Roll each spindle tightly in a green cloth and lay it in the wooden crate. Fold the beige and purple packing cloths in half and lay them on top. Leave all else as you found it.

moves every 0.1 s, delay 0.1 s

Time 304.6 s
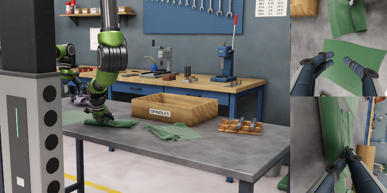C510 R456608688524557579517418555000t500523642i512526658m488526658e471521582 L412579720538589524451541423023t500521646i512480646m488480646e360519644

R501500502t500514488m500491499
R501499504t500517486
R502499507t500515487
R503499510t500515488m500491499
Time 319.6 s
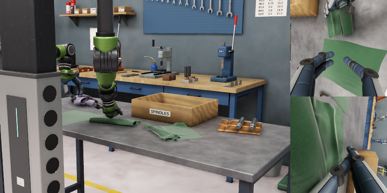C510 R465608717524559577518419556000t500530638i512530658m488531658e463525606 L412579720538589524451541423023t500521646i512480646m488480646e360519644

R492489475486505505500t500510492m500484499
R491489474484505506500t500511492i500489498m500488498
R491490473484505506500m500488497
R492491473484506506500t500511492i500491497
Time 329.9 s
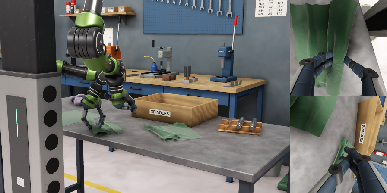C510 R486588652543571556535430562000t500530638i512523654m488509648e452507552 L441608673508600503408509463023t500520645i512479647m488479646e371524671

hold
L499500499500499500500
L499500499500497500500
L499500499500494500500
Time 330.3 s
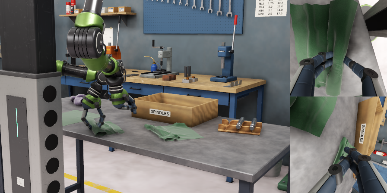C510 R486588652543571556535430562000t500530638i512522654m488509648e452507552 L441608672508600503408509462023t500519645i512480647m488479646e371524671

L500500499500492500500
Ri500494498 L500500499500490500500
L500500499500489500500
L500500499500489500500
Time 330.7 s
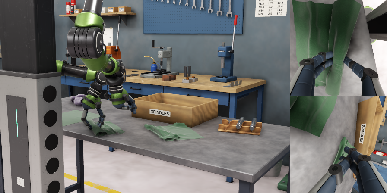C510 R486588652543571556535430562000t500530638i512522653m488509648e452507552 L441608672507600504412508454023t500519645i512480647m488479646e371524671

L500500499500489500500
Ri500494500 L500500498500488500500
L500500499500488500500
L500500498500488500500
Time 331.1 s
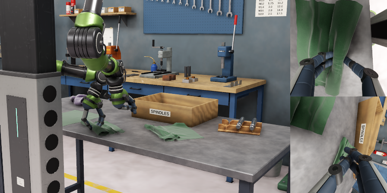C510 R486588652543571556535430562000t500530638i512523653m488509649e452507552 L441608672507600505417508445023t500519645i512480647m488479646e370524671

L500500499500488500500m500514496
L500500499500488499500
L500500499500488499500
L500500499500488500500
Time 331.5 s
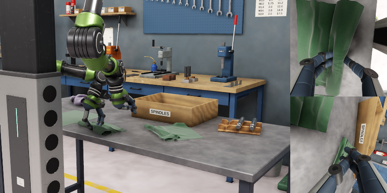C510 R486588652543571556535430562000t500530638i512523654m488509649e452507552 L441608671506600506426509433022t500519645i512480647m488480646e369524671

L500500499500488500500
L500500499500489500500
L500500499500490500500
L500500499500492500500
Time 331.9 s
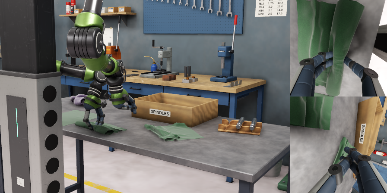C510 R486588652543571556535430562000t500530638i512523654m488509649e452507552 L441608671505600507436509424022t500519645i512479647m488480646e368524671

Ri500493498 L500500499500493500500
hold
hold
hold
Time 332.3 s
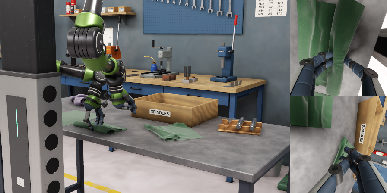C510 R486588652543571556535430562000t500530638i512522653m488509649e452507552 L441608671505600507441509420022t500519645i512479647m488480646e368524671

Ri500494499
Ri500494500
hold
Lt500485494i500513496m500512496
Lt500493497i500506498m500505498
Lt500503500i500499500m500498500
Lt500507500i500496500m500495500
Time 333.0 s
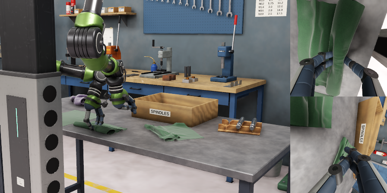C510 R486588652543571556535430562000t500530638i512523654m488509649e452507552 L441608671505600507441509419023t500520645i512479647m488480646e368524671

Lt500508501i500496500m500495500
Ri500493498 Li500496499
Lt500502500i500498500
hold
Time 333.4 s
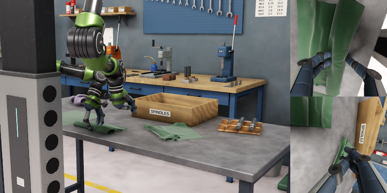C510 R486588652543571556535430562000t500530638i512523654m488509649e452507552 L441608671505600507441509419034t500527646i512475647m488475646e368524671

L500498500t500499500
L500496500
L500491500i500501500
L499486500
L499485500
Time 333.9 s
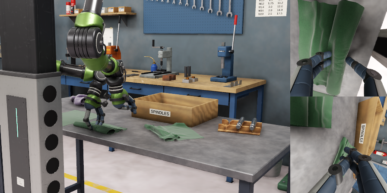C510 R486588652543571556535430562000t500530638i512522653m488509649e452507552 L441607671505600507441509419034t500526646i512474647m488474646e367524671

L499489500
hold
Ri500494498
hold
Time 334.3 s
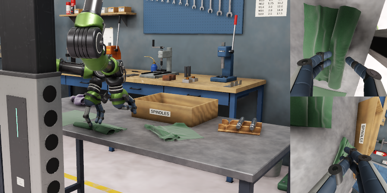C510 R486588652543571556535430562000t500530638i512522653m488509649e452507552 L441603671505600507441509419034t500526646i512475647m488474646e366524671

Ri500494499
L499499501500500499500
R498500501501500500500i500494500 L497496504501500498500
R496500503i500494500 L493492508502501497500
R492501506502501499500 L489486515504501496500
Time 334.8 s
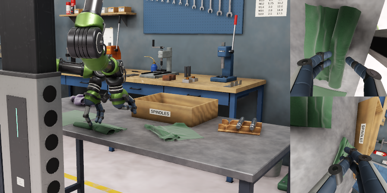C510 R486588652543571557536429561000t500530638i512523653m488509649e452507552 L441602671506600508442510419034t500526646i512475647m488474646e366524670

R489502508502501499500 L486481521506501495500
R485503509503501499500 L485478528506501494500
R482504511503501499500 L486477533506500493500
R480506513504501499500 L487479539504500492500
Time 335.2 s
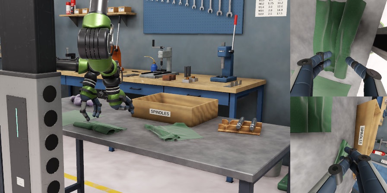C510 R482588654544569558535428559000t500530638i512523654m488509649e459508552 L437597678512598513441517421034t500526646i512475647m488474646e359523669

R478509516504501499500 L489482542503499491500
R475512519503501499500i500493498 L489485544502499491500
R472515522503501499500 L487486544502499491500
R468515523503501498500 L484487544503499492500
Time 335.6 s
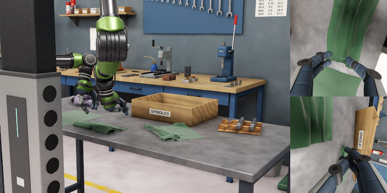C510 R475591660546566560535425556000t500530638i512523654m488509649e473510556 L434591692521596516444525421034t500526646i512475647m488474646e354522663

R464515522503501498500 L481487542503499492500
R460513520503501498500 L478486540503499493500
R457513517504501499500 L475486537503500493500
R455511514504501499500 L471485534504500494500
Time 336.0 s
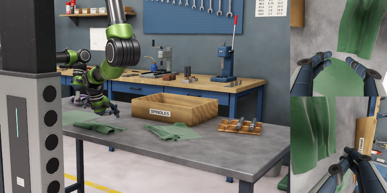C510 R464596667548562562534422552000t500530638i512522653m488509649e481516570 L428586706530594518447532421034t500526646i512475647m488474646e354521656

R455510510504501500500 L469485531504499494500
R456508507504501500500 L469486527504499495500
R460506504504501500500 L470488522504499496500
R466504501503500501500 L475490517
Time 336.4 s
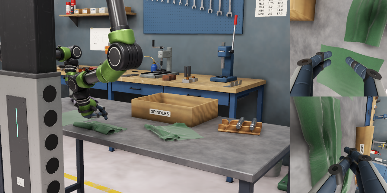C510 R449600670550559564534419548000t500530638i512522653m488509649e482520583 L418582716536591522450539422034t500526646i512475647m488474646e357520648

R474503499502500501500 L480492512503500499500
R485502499i500494498 L488495506
L494497502501500500500
R498500500i500494499
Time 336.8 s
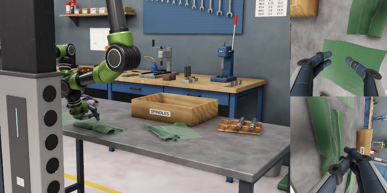C510 R441601670549558565535418546000t500530638i512522653m488509649e481522590 L412579720538589524451542424034t500526646i512475647m488474646e360519644

hold
Ri500494500
Ri500494500
Rt500506495i500513496m500512494
Ri500513496m500513496
Rt500507495m500516498
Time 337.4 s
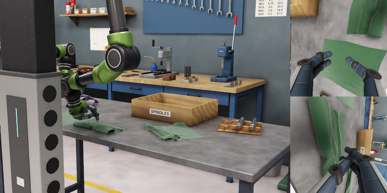C510 R441601670549558565535418546000t500532636i512526652m488510645e480522591 L412579720538589524451542423034t500526646i512475647m488474646e360519644

Ri500513497m500523503
Rt500503498i500515497m500523503
Ri500516498m500523503
Ri500517498m500523503
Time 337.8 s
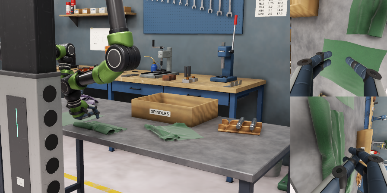C510 R441601670549558565535418546000t500538632i512535647m488517643e480522590 L412579720538589524451542423034t500526646i512475647m488474646e360519644

Ri500513499m500523503
hold
Rt500501500
Ri500500501
hold
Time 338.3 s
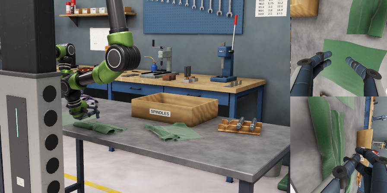C510 R441601670549558565535418546000t500539631i512550647m488518643e480522590 L412579720538589524451542423034t500526646i512475647m488474646e360519644

Ri500499500
hold
Rt500485511m500509503
Rt500488508m500522503
Rt500491506m500522504
Rt500491505m500522504
Rt500490504m500522504
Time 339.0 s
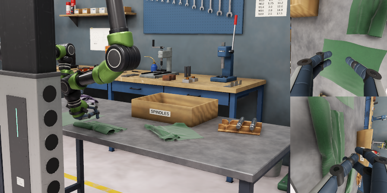C510 R441601670549558565535418546000t500536633i512549646m488516643e480522590 L412579720538589524451542423034t500526646i512475647m488474646e360519644

hold
Rt500490504
Rt500490503m500522504
Rt500490503m500522504
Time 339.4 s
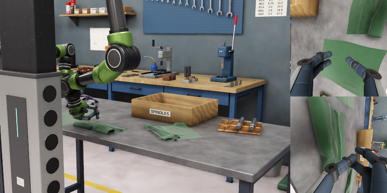C510 R441601670549558565535418546000t500533632i512549646m488515643e480522590 L412579720538589524451542423034t500526646i512475647m488474646e360519644

Rt500490502m500522504
Rt500489502m500522505
Rt500488503m500522505
Rt500486505m500522505
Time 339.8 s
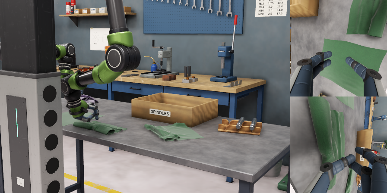C510 R441601670549558565535418546000t500527631i512549646m488509642e480522590 L412579720538589524451542423034t500526646i512475647m488474646e360519644

Rt500484508m500522506
Rt500482509m500521506
R500498500t500481510
R500495500499500501500t500481510m500521507
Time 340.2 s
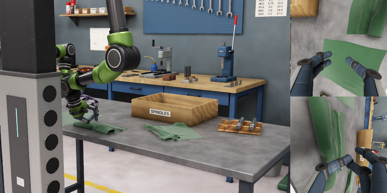C510 R441601670549558565535418546000t500520631i512549646m488505640e480522590 L412579720538589524451542423034t500526646i512475647m488474646e360519644

R501490501498500502500t500481510m500521507
R502485502496500503500m500521507
R502480503495500504500m500521507
R502478503494500504500m500521507
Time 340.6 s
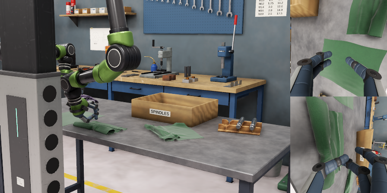C510 R441598671548560564536420548000t500514634i512549646m488502640e481521589 L412579720538589524451542423034t500526646i512475647m488474646e360519644

R502477503494500505500
R503477503494500505500t500485508
R503479503494500504500
R502484502495500503500
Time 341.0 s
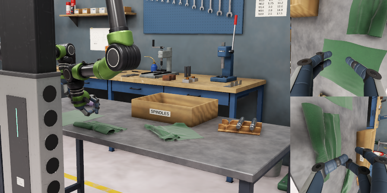C510 R442591672545567560540425553000t500513634i512549646m488502640e481521586 L412579720538589524451542423034t500526646i512475647m488474646e360519644

R501489502497500502500m500521507
hold
hold
hold
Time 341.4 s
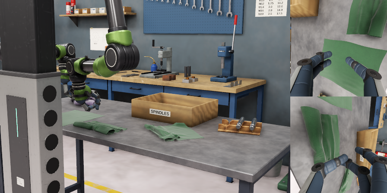C510 R442587672542571557543429556000t500513634i512549646m488502639e480521585 L412579720538589524451542423034t500526646i512475647m488474646e360519644

hold
Rt500482509i500502500m500523508
Rt500468514i500508501m500533511
Rt500438517i500517502m500555512
Rt500427513i500520501m500560511
Rt500439500m500551498
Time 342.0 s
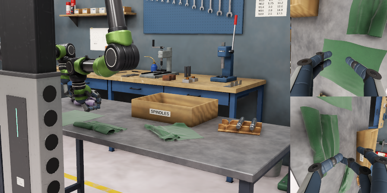C510 R442587673542571557543429556035t500488647i512557648m488524650e480521585 L412579720538589524451542423034t500526646i512475647m488474646e360519644

Rt500462493i500510498
Rt500481494
Ri500503499
Rt500498499m500501499
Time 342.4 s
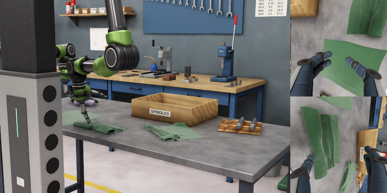C510 R442587673543571557543429556126t500427646i512573647m488573648e479521585 L412579720538589524451541423034t500526646i512475647m488474646e360519644

R500500499t500509500i500492500m500492499 L501501499500500499500t500495500i500505500m500505500
R501501499500499501500t500513501i500488500m500488499 L502502497501500499500
R503503498501498501500t500512500i500489500 L505504495501501498500t500495500
R505504498501497502500t500511500i500489500m500491499 L507506491502502497500t500497499
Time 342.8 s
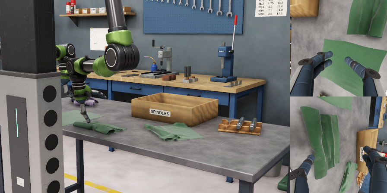C510 R443587672542571557543429556117t500432646i512567647m488566648e480521585 L412579720538589524451542423028t500523646i512478647m488477646e360519644

R506505498502496503500t500511500i500489500m500490500 L510507489503503496500t500493498i500506499m500505499
R507505497502496503500t500511500i500489500m500489500 L511509486504504496500t500499500i500501500m500501500
R507505497503496504500t500511500i500489500m500489500 L512509484504504496500t500501501
R507505496503496504500t500511500i500489500m500489500 L512509483503504495500t500503501
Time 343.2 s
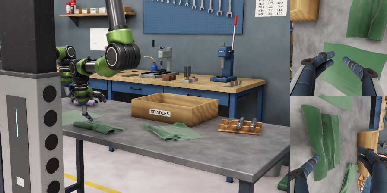C510 R444588672538571559542430557091t500446646i512554647m488554647e481519581 L415581717542587526451546426018t500518644i512482646m488481646e357518642

R507505496503495504500t500511500i500489500m500489500 L511509483503504495500
R507505496503495503500t500511500i500489500m500489500 L510509482503504494500
R507504496503495503500t500512500i500488500m500489500 L509508482503503495500
R506503496503496503500t500512500i500488500m500488500 L508508482503503495500
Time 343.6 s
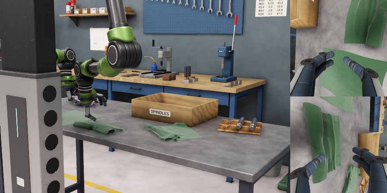C510 R446590671533571563543430557069t500457646i512543647m488543647e482518576 L419584712547584527450550430022t500520645i512481647m488480646e351516640

R506503496503496503500t500512500i500488500m500488500 L508507482503503495500
R506503496503496503500t500513500i500487500m500487500 L507507482503503494500
R505503497503496503500t500506500i500489500m500488500 L506507482503503494500
R505503497503496502500t500506500i500494500m500494500 L506507482503503495500
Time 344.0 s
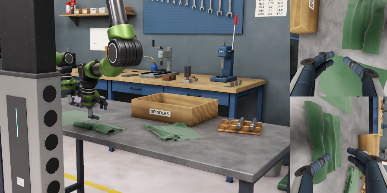C510 R448591670527569567542429557037t500473646i512527647m488528647e483516571 L422587706553580528451556434022t500520645i512481647m488480646e345514639

R504503497502496502500t500502499i500498499m500498499 L506507483502503495500
R504503497502497502500t500509497i500495498m500495498 L507506483502503496500
R504503497502497502500t500501500i500499500m500499500 L507506485502502496500
R503503498502497502500t500506499i500495499m500495499 L507506486503502496500
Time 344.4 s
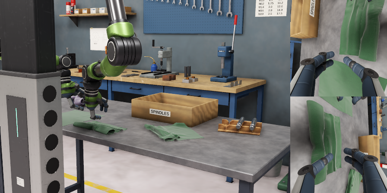C510 R450592669522568570542429556024t500479645i512520646m488521646e482514567 L424589700559576529452561437022t500520645i512481647m488480646e339512640

R503503498502497502500t500509497i500492498m500491498 L508506487503502496500
R502502499502497503500t500498500i500501500m500500501 L508505488503502497500
R502503498501497502500t500495501i500503501m500502501 L508505488502502497500
R502502499501497502500 L508505489502502497500
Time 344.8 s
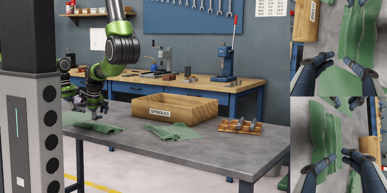C510 R451593668518567572542428556011t500486643i512515645m488515645e481513564 L427591696562572530453565440022t500520645i512481647m488480646e334511644

R502503499501497502500 L508505489502502497500
R502502499502497502500t500499501m500501500 L508505489502502497500
R502502499502497502500m500501500 L507504488501502497500
R502502499502498502500 L507504487501501496500
